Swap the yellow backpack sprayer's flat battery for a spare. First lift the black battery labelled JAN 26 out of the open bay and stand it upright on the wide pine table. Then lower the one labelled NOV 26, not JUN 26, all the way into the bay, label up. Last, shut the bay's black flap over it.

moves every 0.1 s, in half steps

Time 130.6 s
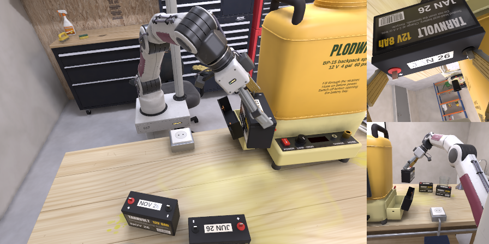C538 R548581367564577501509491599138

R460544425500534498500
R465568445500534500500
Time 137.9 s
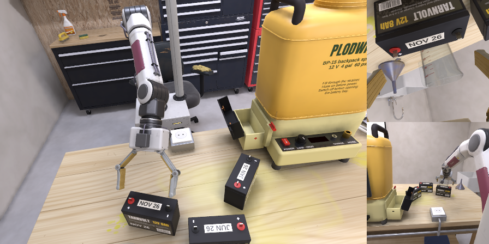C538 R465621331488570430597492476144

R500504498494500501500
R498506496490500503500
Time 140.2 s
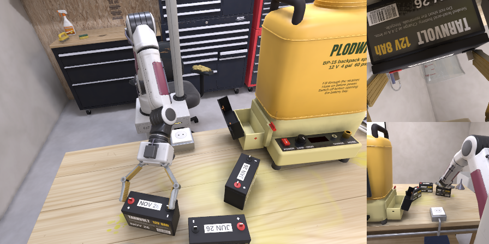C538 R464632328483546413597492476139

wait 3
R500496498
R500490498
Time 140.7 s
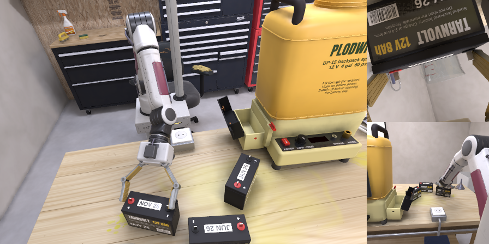C538 R464632328483547413597492477139

R500478498
R500464500500498500500
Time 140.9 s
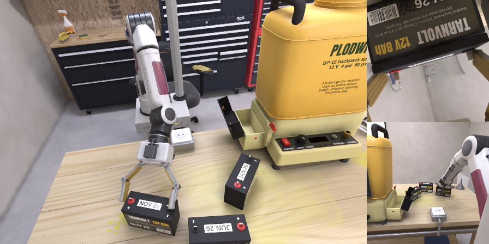C538 R464632328483548414597492477139

R505438510498494500500
R514412521496488500500
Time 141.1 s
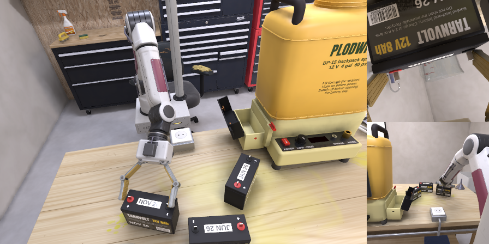C538 R464628329484548414597493478139

R528402544496476498500
R540402567498466498500
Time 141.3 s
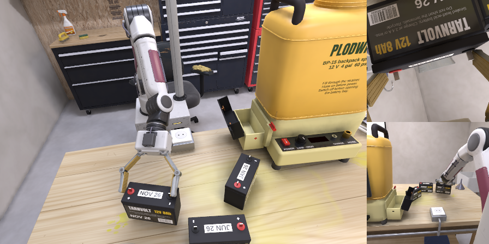C538 R466623331489547413598492483139

R543416577498464498500
R540428573498466500500
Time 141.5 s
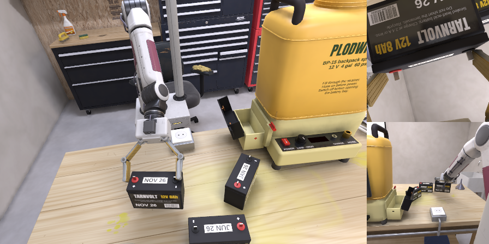C538 R470615338501547412600492497139

R533444563498470500500
R529452554498472500500
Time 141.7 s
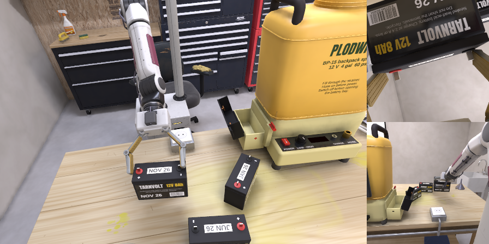C538 R473612342507547412600492504139

R524456548498476500500
R522460542500480500500
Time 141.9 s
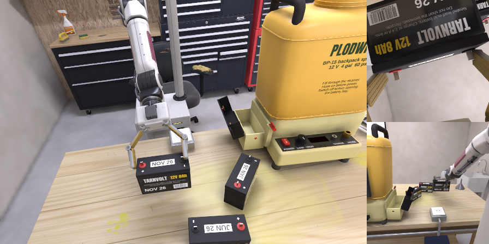C538 R476609347515547413599492513139

R517462537498484498500
R517462533498484498500
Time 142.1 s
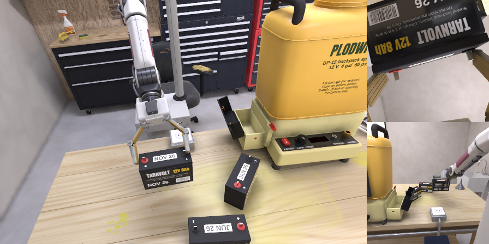C538 R477607350519548414598492518139

R516464529498484498500
R516466529498484498500
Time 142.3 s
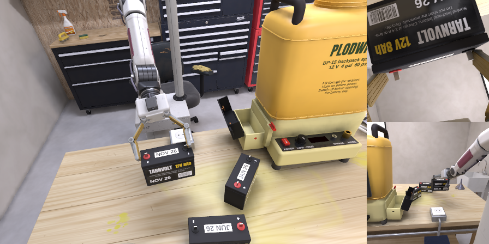C538 R479605353524548415597492523139

R516468529498486498500
R517466531498486498500
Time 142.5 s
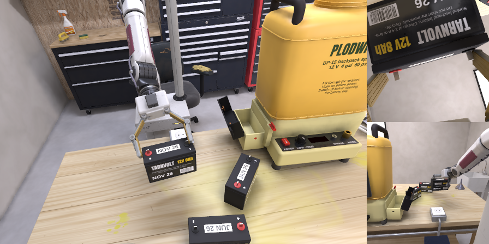C538 R480603355527547416596492527139

R517466531498486500500
R517466533500484500500
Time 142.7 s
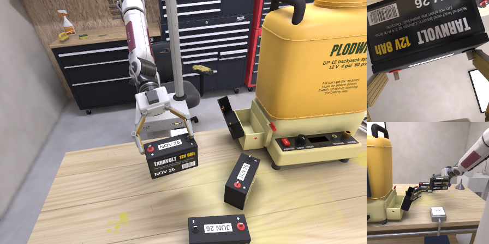C538 R481601357531547417595492531139

R519468533500484500500
R519470533502484500500
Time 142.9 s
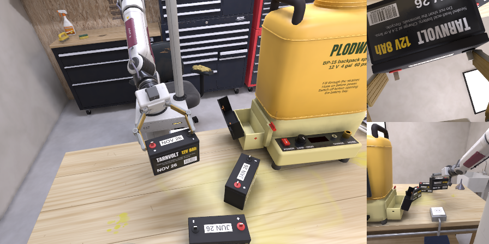C538 R483600359534548419594492534139

R517470531504486500500
R514474525506488499500
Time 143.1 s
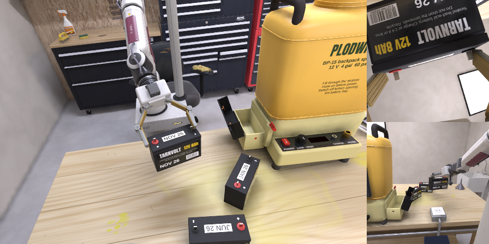C538 R485598362538549422592492539139

R512476521506488501500
R510476519506490503500
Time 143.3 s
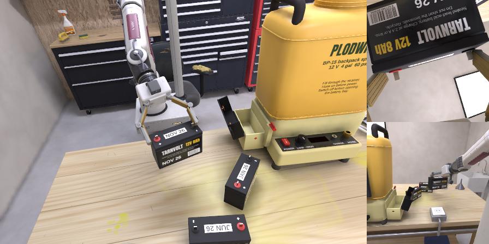C538 R486596364540551424590492543139

R512474521508488503500
R512472525510488503500
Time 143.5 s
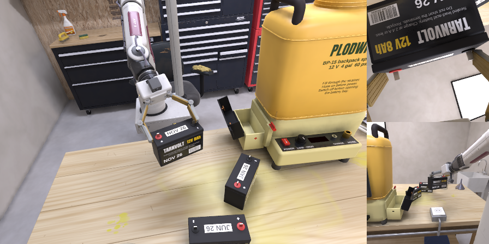C538 R487595365542554427589492546139

R516470529514484505500
R517466535517482509500
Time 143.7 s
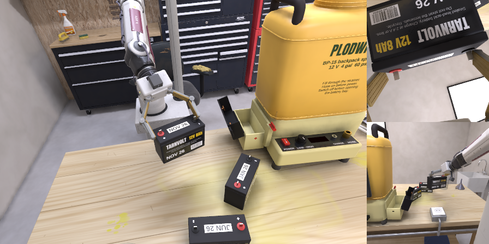C538 R489594368545557431586492550139

R526460542519476512500
R530456550523472516500
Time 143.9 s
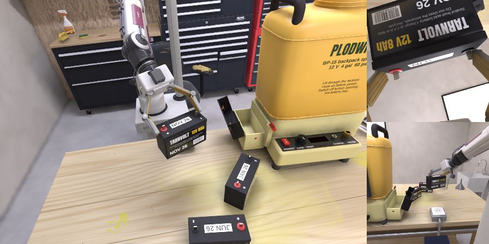C538 R491592371547563438583492555139

R539452555524468518500
R545450558524466518500
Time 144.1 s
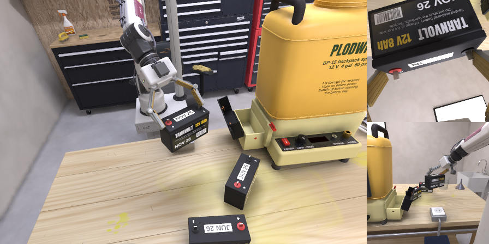C538 R493590375548569445579492560139

R558448563517460513500
R570448570509456507500
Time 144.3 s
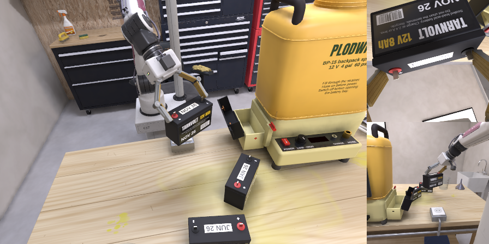C538 R499586381551575457571492570139

R584450573504452502500
R592456572500450498500
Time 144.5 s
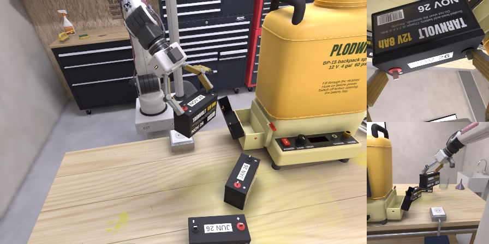C538 R506583387555576465560492579138

R602464570500450498500
R608470567500450498500
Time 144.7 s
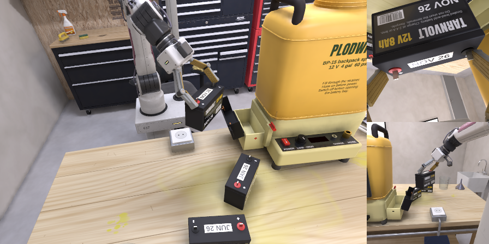C538 R512581391559576471551493586138

R614476563502450498500
R616478560502450498500
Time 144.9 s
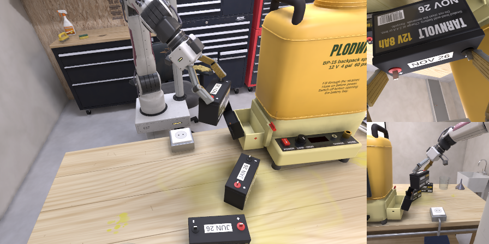C538 R524580398563576483535492593138

R617480558502450496500
R619482558500450496500
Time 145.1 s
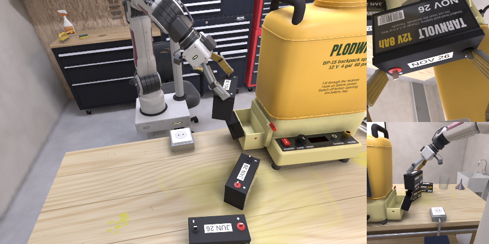C538 R534579403565576492521492597138

R617488556500450498500
R613494555500452498500
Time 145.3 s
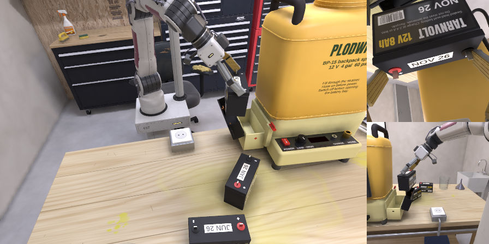C538 R544580408565576501507492599138

R594516544502462498500
R569542532502474498500
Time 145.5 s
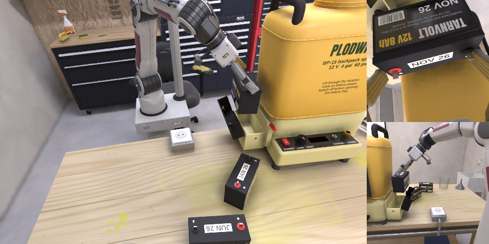C538 R552582411565576509496492600138

R546564518502486498500
R531574509
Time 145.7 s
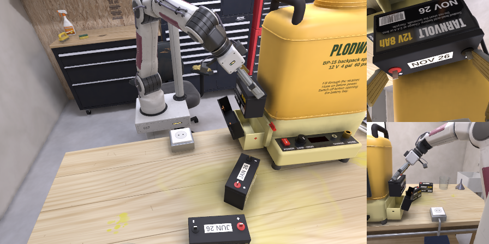C538 R555587413565576511492492599138

R520564504
R516550503
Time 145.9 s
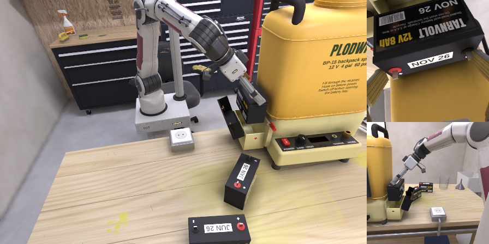C538 R558595413565575511491492599138

R510526501
hold
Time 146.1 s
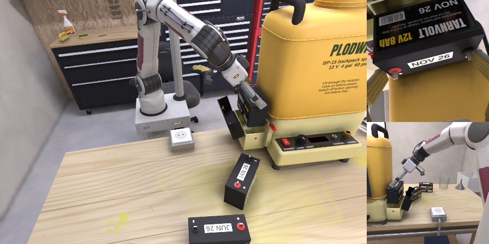C538 R559598413565575512491492599138

hold
hold
hold
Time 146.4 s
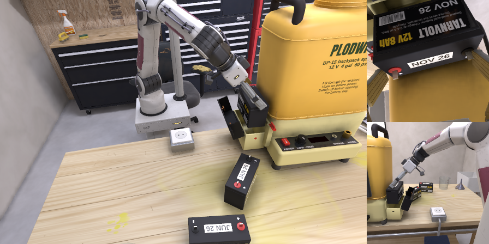C538 R559598413565575512491492599138

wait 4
R496492500
R496498500500498500500
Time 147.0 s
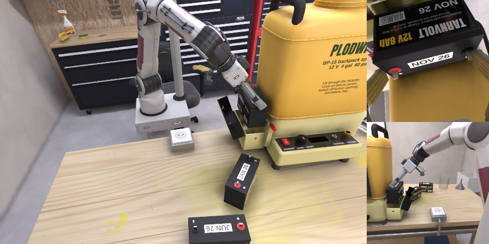C538 R559599413565575511491492599138

R496508500502496502500
R498516500502494502500
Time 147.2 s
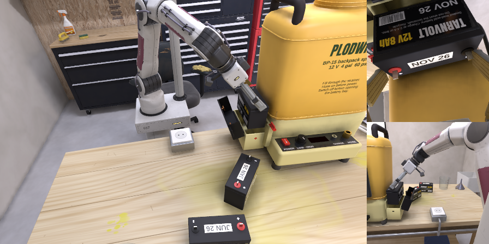C538 R559600413564576512490492599138

R498522500
R498524500502498502500
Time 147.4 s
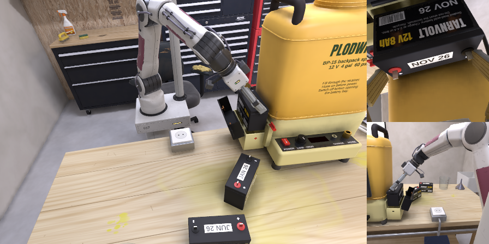C538 R559603413564576513489492599138

R496528500
R496534500
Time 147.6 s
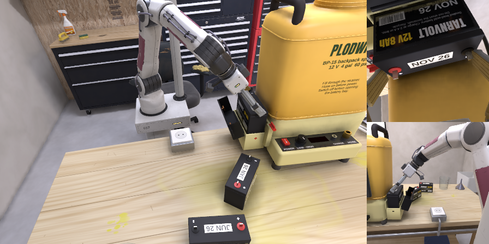C538 R559607413563576514489492599138

R496546500
R494554501
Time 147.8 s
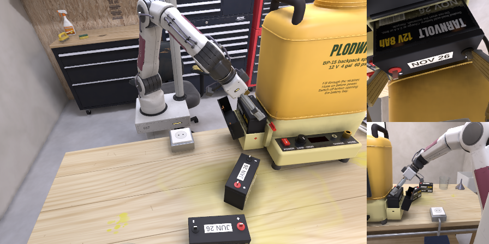C538 R559610413563576514489492599138

R496554500
R496548500
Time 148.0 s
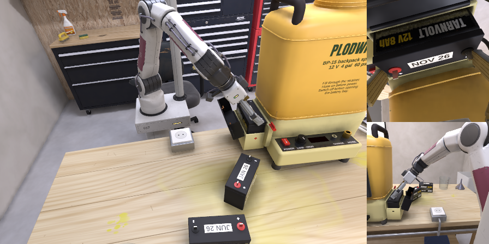C538 R559617413564576513489492599138

R496536500
R496526500
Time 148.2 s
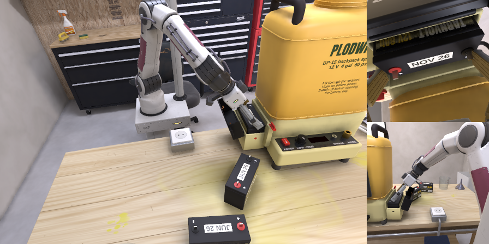C538 R560620413564576513489492599138

R494514501
R496502498
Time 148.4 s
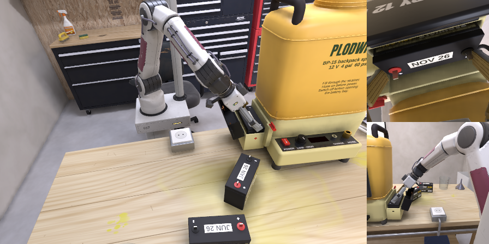C538 R559623413563576514489492599138

hold
R496492500
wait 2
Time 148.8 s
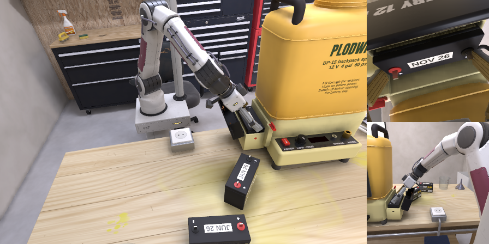C538 R559624413563576514489492599138

R500502502500498500510
hold
hold
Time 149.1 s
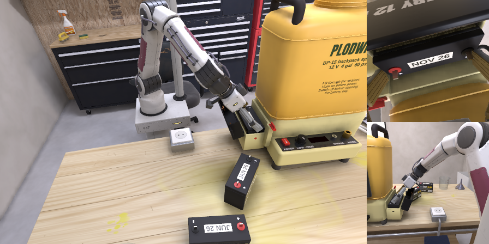C538 R559624413564576514488492599138

hold
hold
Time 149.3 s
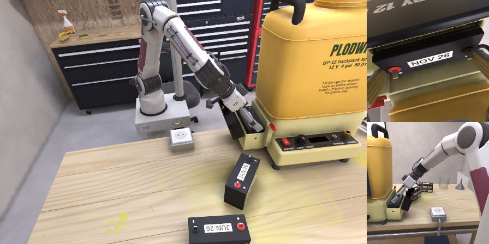C538 R560623413564576514488492599144

hold
R498504500
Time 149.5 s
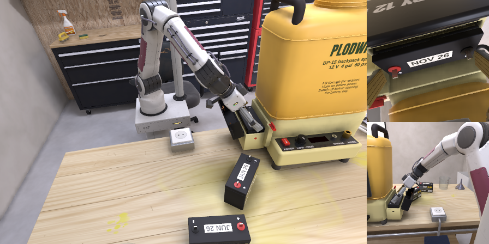C538 R560623413564576514488492599144

R496494500
R494480501500500500492
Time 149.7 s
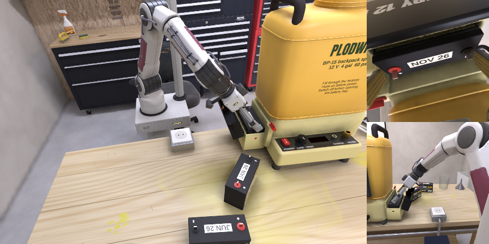C538 R559623413563576514488492599144

R486454499500502498500
R474432500498502496466
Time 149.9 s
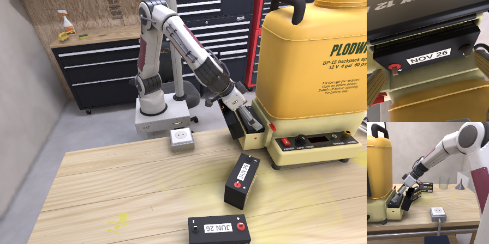C538 R559621413564576514488492599144

R450416502493504491500
R428414502489504489460
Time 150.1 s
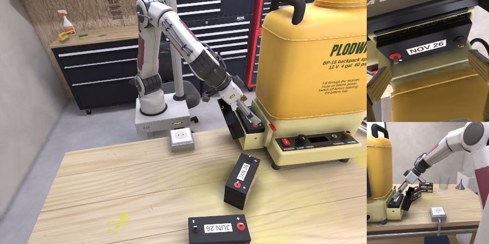C538 R556614413565575512489493599117

R404426500489504487462
R387444497491504489460
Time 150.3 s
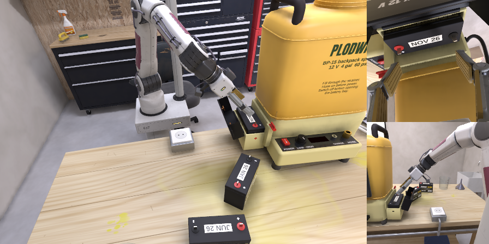C538 R548607413568573509490497599086

R373468495495502492463
R369488493498500498470
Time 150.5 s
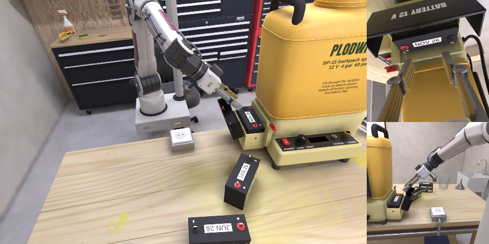C538 R541604413570571507491499600051

R381520492
R405550494500500502500
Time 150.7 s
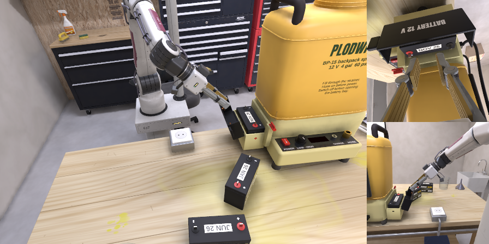C538 R530603412571570506491500600030

R446574497
R482582500
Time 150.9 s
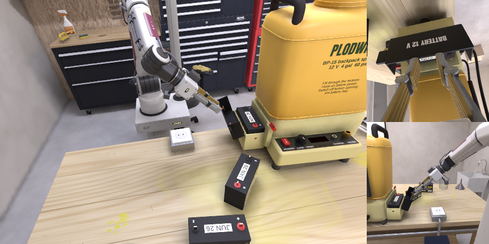C538 R521609412571570506491500600031

R506566499
R512546501
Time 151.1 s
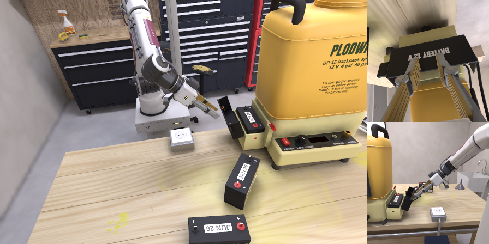C538 R521615412571570506491500600031

R510522501
R506510501
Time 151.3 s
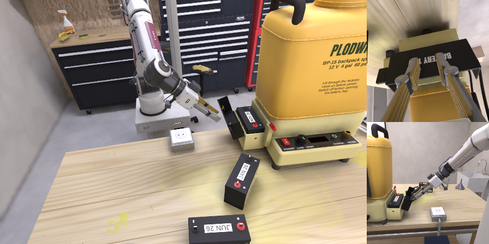C538 R522617412571570506491500600031

hold
hold
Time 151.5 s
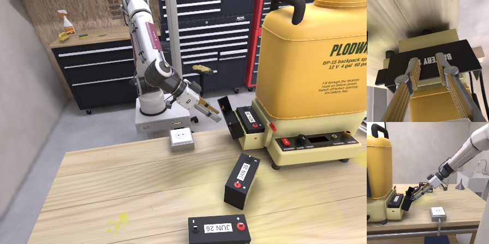C538 R523618412571571506491500600030

hold
R506498499
R512494499
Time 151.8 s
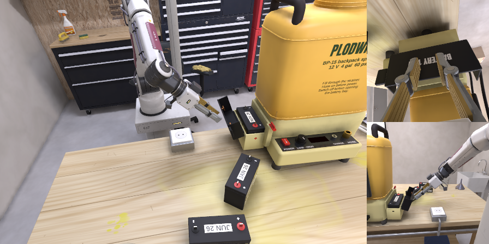C538 R523618412570571506491500600030

R520486500
R526474502
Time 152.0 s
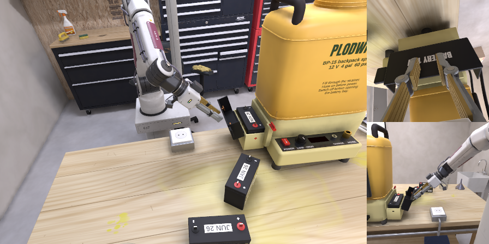C538 R524617412570571506491500600031

R536464503
R547458504
